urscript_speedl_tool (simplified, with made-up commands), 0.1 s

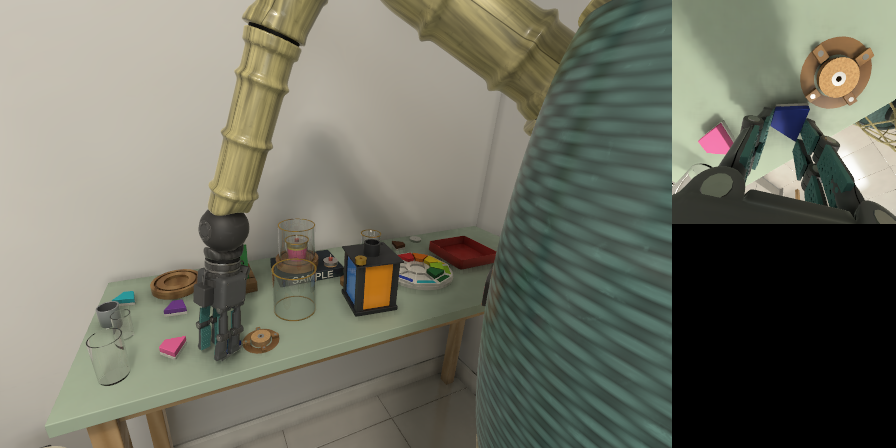R -219 442 512, -9 99 -14, 82 -1 -57, 37. Base. Camera 474, 1 35 94, 100 -2 0

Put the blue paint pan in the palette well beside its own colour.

speedl(in_tool([-0.019, 0.006, -0.074, 0.00, 0.00, 0.00]), a=5)
rq_move(184)
set_base([0.000, 0.000, 0.00])
